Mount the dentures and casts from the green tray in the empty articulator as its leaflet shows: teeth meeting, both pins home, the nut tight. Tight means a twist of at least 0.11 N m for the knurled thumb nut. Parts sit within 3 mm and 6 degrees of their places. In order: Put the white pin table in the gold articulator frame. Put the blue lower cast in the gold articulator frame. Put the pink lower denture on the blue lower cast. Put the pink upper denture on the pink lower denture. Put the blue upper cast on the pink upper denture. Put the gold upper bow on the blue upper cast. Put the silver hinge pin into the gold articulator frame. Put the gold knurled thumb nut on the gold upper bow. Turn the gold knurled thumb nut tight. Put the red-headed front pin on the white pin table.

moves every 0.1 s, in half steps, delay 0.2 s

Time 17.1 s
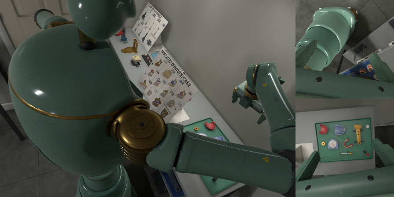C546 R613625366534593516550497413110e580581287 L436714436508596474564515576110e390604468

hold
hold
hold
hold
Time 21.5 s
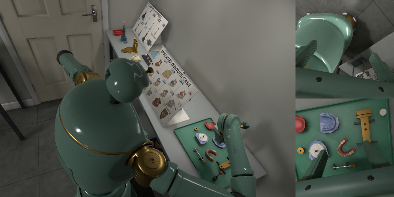C546 R617687363533594512537499407055e589651287 L435775436508596474564515576110e398662475

R564522456496590510500 L500500500
R560524457495592503500e511494532
R557526459492592497500e511480534
R560526457491592492500e512474540
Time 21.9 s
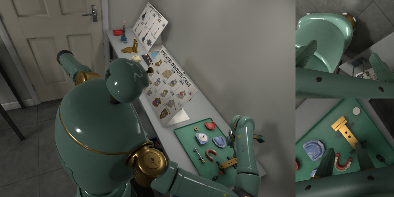C546 R631692354525596493476499403042e591651293 L435775436508596474564515576110e399662475

R562530455490592488500e511478546
R562540457490584484500e510490548
R555548462490570484500e508504548
R536548475494542489500e506510535
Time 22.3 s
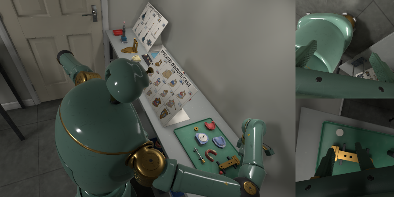C546 R643699345517594472421496439042e594647302 L435775436508596474564515576110e399662475

R516540488
R503522496
hold
hold
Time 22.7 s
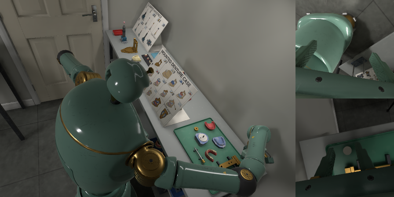C546 R650708340514592464408499462042e594649307 L435775436508596474564515576110e399662476

hold
R495508505
R492518509498500498500
R494526509
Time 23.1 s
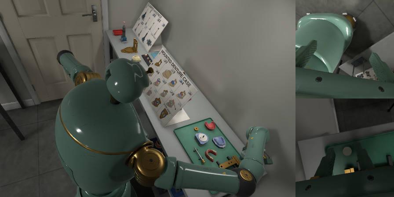C546 R649709340515592464408500462042e594649307 L435775436508596474564515576110e399662476

R497532504500500500500
R498532500
R498526498
R498516500
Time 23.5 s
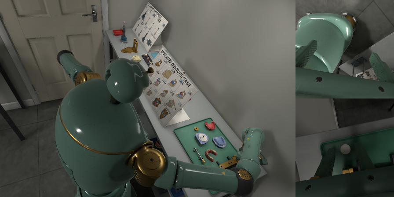C546 R649715342515592464408500462042e594652308 L435775436508596474564515576110e399662476

R500504500
hold
R500498500500500500460
R500500500500500500460
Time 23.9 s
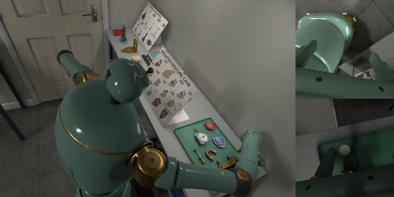C546 R649717342515592464408500462042e594654308 L435775436508596474564515576110e399662476

R498500500500500500475
hold
hold
hold
R500484498
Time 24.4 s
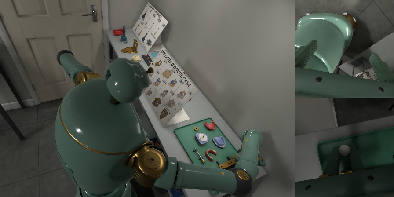C546 R648717342515592464408500462021e594654308 L435775436508596474564515576110e399662476

R500466498
R500440500504496501500
R497416504508490499500
R492394509517480497500
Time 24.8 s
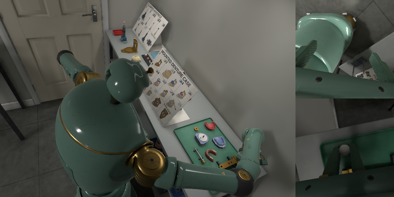C546 R648713342515592464408500461021e594652308 L435775436508596474564515576110e399662476

R485384516528474492500
R476380522534470491500
R469380527534468489500
R459386530528466490500
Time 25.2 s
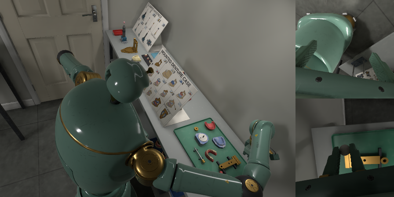C546 R646690344524595482415512448021e593643298 L435775436508596474564515576110e399662476

R446390534521464493500
R435398538511464498500
R428406543502466500500
R424416557498466502500
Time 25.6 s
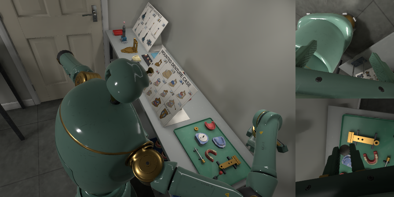C546 R636666351532594507432528432021e588637287 L435775436508596474564515576110e399662476

R426424569496464501500
R433438586496464499500
R441452602498464500500
R452468608498464500500
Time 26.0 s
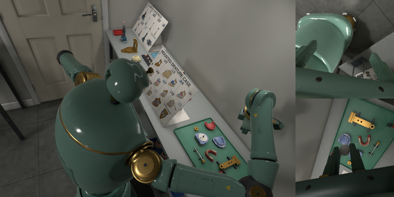C546 R621649364530595514453527416021e588628292 L435775436508596474564515576110e399662476

R463480605498466498500
R474490583500474498500
R485496554502484498500
R494500525502492500500
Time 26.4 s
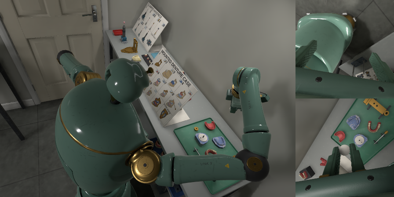C546 R611642388526595519477525406021e589620313 L435775436508596474564515576110e399662476

R499500506
hold
hold
hold
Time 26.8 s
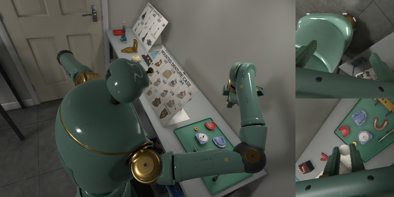C546 R611642391526594521480526405021e590621315 L435775436508596474564515576110e399662476

hold
B501502501
B503507504
B505514508
B508522512
B511529517
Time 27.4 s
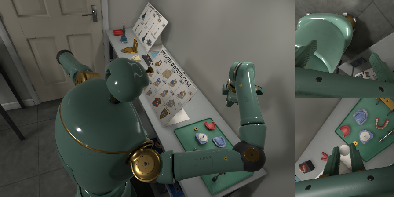C546 R610642395525594521481526405021e589621320 L434775439508596474563515576110e396662478

B513536521
B516543524
B518549527
B519555531
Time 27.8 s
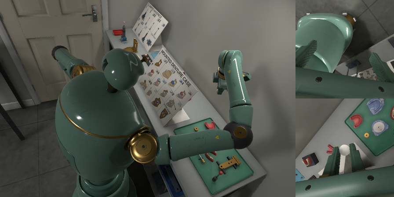C546 R602642419524594522487526404021e586621343 L424775452510596475558515580110e385662489

B521559534
B522563535
B523566537
B524568538
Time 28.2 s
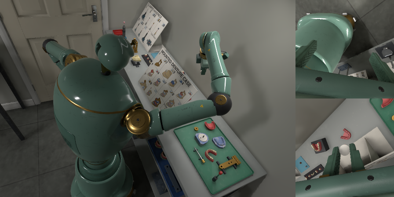C546 R587642458522594525496526404021e579621380 L406775473512596476550515585110e364662506

B524568538
B524569538
B523567538
B523566537
